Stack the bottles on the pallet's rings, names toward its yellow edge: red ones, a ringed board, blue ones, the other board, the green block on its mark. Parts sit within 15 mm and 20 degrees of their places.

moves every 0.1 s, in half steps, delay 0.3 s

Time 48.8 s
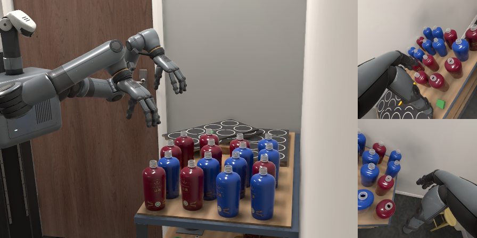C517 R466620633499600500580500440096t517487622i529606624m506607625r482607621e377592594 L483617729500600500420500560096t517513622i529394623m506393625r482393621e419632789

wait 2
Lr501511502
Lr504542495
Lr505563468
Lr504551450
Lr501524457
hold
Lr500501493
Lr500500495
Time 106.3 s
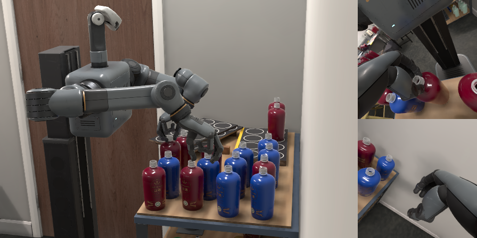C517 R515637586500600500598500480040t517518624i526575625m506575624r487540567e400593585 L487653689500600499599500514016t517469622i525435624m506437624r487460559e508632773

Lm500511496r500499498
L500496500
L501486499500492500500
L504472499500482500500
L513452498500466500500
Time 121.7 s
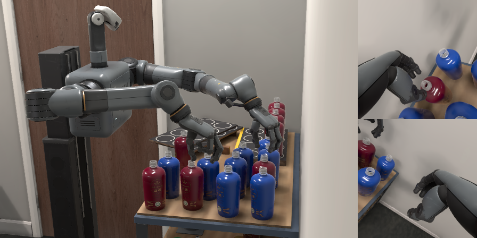C517 R515637586500600500598500480040t517518624i526575625m506575624r487540567e400593585 L569651644499600499426500567040t517481623i526425625m506425625r487460566e511613742

hold
L500510500
L500520503t500498500i500503500m500503500
L500532503t500495500i500505500m500505500
L501538501m500505500
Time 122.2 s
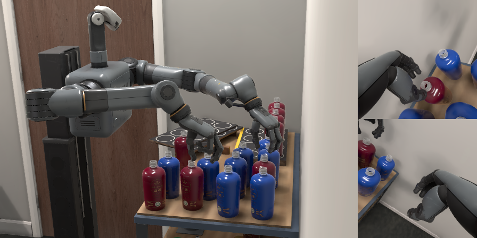C517 R515637586500600500598500480040t517518624i526575625m506575624r487540567e400593585 L569651644499600499426500567040t517481623i526425625m506425625r487460566e511613742

L500536500t500496500i500504500m500504500
L499526499i500501500m500502500
Lt501490498i500505499m500505498r500500498
Lt500499500i500501500m500501500r500500501
Lt501493499i500505499m500504499r500500499
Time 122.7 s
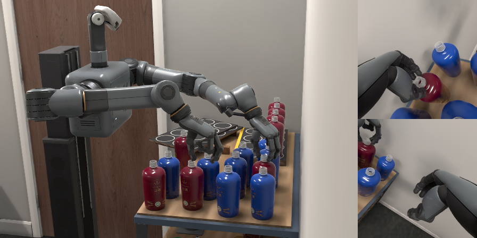C517 R515637586500600500598500480040t517518624i526575625m506575624r487540567e400593585 L569660644499600499426500567029t517476623i526430625m506431625r487460566e510618742

L501500501t501488497i499506499m500506499r500500497
Lt502478493i499512497m500511496r500500497
Lt502478492i499512497m500510496r500500497
Lt502481494m500509497r500500497
L500492500t501486496i499509498m500507498
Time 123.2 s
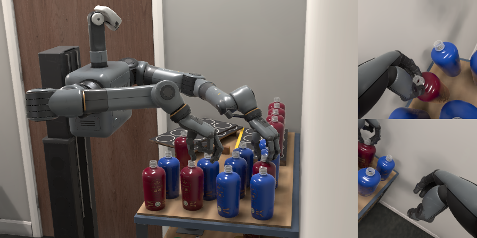C517 R515637586500600500598500480040t517518624i526575625m506575624r487540567e400593585 L569660644499600499426500567016t517469622i525435624m506437623r487460563e510618742

L500478500r500500497
L500466500t502484495r500499497
L499462501t502481494i499511497m500509497
L497466500t503479492i499512496m500510496r500499498
Lt503478492i499513496r500499499
L500494500t503476491i499515495m500512495r500499499
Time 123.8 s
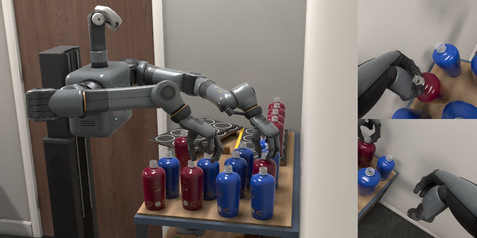C517 R515637586500600500598500480040t517518624i526575625m506575624r487540567e400593585 L569656644499600499426500567017t517469623i525435624m506437624r487459558e511616742

Lr500499499
hold
L499488501500496500500
L500474503500492500500
L504448504500484500500
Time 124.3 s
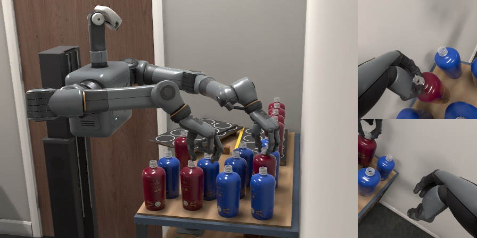C517 R515637586500600500598500480040t517518624i526575625m506575624r487540567e400593585 L569653644499600499426500567016t517469623i525435624m506437624r487458557e511615742

L506420508500472500500
L506398514500460500500e498444487
L506384523501452499500e496434485
L503380537501448499500e494436486
L501384551500444500500e493440496
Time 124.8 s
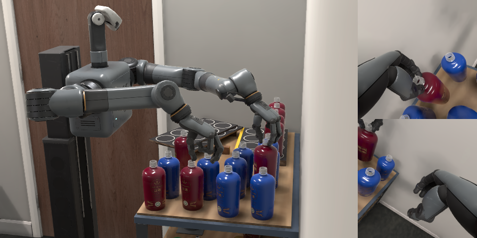C517 R515637586500600500598500480040t517518624i526575625m506575624r487540567e400593585 L570640646499600499416499553016t517469623i525436624m506437624r486458556e511607740

L497398569500442500500
L489416586503442500500
L480444604503444500500
L476468616501448501500e512492573
L479492622501454501500e510482588
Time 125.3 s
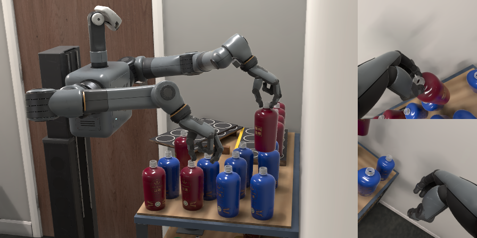C517 R515637586500600500598500480040t517518624i526575625m506575624r487540567e400593585 L571611659500600499400500504016t517469623i525436624m506438624r486458556e510592741

L482504625501454501500e499464599
L488514625501454504500e487450596
L492520623501456504500e476444594
L498526623501456501500e469444584
L502532624501454501500e463446573
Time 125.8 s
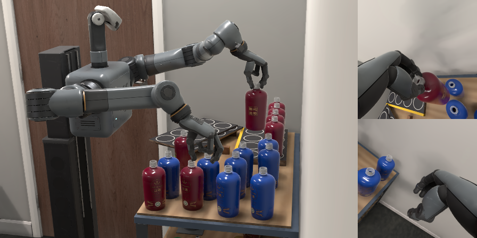C517 R515637586500600500598500480040t517518624i526575625m506575624r487540567e400593585 L566606691501600499409500458016t517469623i525436624m506438624r486458556e511585765

L506534623500454503500e461450560
L510536619500456503500e468470550
L512538617501456501500e472482543
L514540614501456501500e479496538
L517540614501456501500e489512537
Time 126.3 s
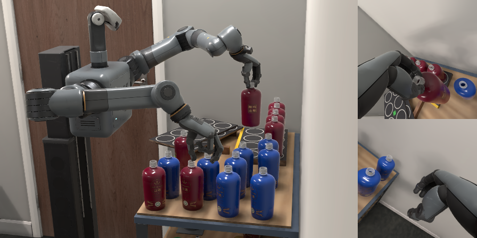C517 R515637586500600500598500480040t517518624i526575625m506575624r487540567e400593585 L567614724500600499435499424016t517469623i525436624m506438624r486458556e502572785

L519544613501456501500e492520534
L519544613500456500500e493522530
L519542613500456500500e495522526
L519538613501458501500
L517538611503458500500
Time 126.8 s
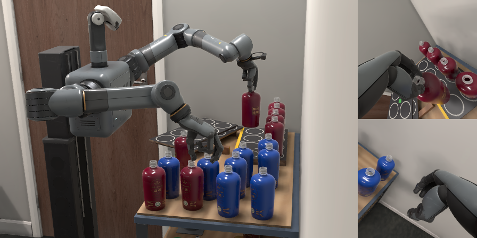C517 R515637586500600500598500480040t517518624i526575625m506575624r487540567e400593585 L572627756499600499473499404016t517469623i525436624m506438624r486458556e498575796

L519540613501456499500
L522538613501456499500
L522536613500458500500e515526493
L523532611501458499500e521528481
L521530604501460499500e528538471
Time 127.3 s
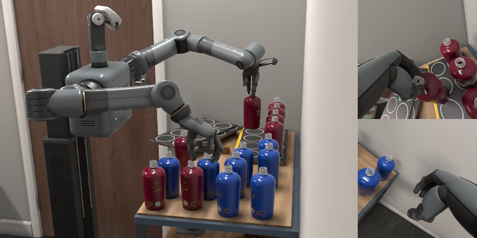C517 R515637586500600500598500480040t517518624i526575625m506575624r487540567e400593585 L578638788499600499515499401016t517469623i525436624m506438624r486458556e499583799

L520534589501466499500
L514532561501478499500
L508530530501490499500
L502524510t504476492m500512495r500499500
L500516500
